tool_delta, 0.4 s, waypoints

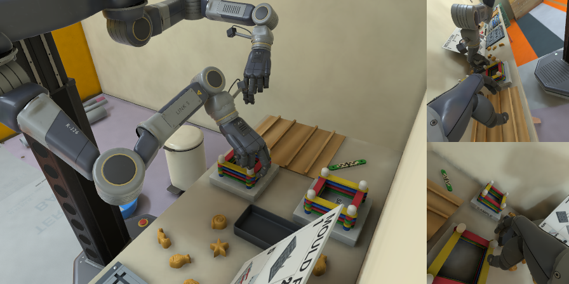R 59 519 609, 0 100 0, 74 0 -67, 52, tips 15 13 124, 24 80 126, 6 81 126, -10 40 66, -21 39 59. L 92 456 880, 0 100 0, 32 0 95, 53, tips 15 -13 124, 24 -81 126, 6 -80 125, -10 -41 66, -21 -39 59. Base. Camera 1397, -4 58 81, 100 7 0

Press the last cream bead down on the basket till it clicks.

R488494449500500500501t500500500i500500500m500500500r500500500l500500500 L500500500500500500500t500500500i500500500l499500500 B500500500
